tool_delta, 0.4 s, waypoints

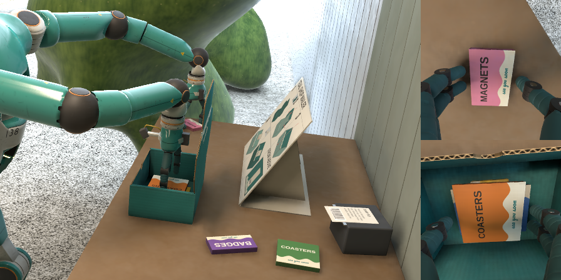R -42 667 1375, 0 100 2, 12 -2 99, 104, tips 0 -62 145, 12 60 147, -12 59 147. L 7 711 1934, 0 100 0, 77 0 63, 68, tips 0 43 145, 12 -42 146, -12 -42 146. Base. Camera 728, 4 37 93, 99 -10 0

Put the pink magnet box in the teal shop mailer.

R517473439500500500501t500500500i500501500m500501500 L500500502500500500501t500500500i500499501m500499501 B500500500
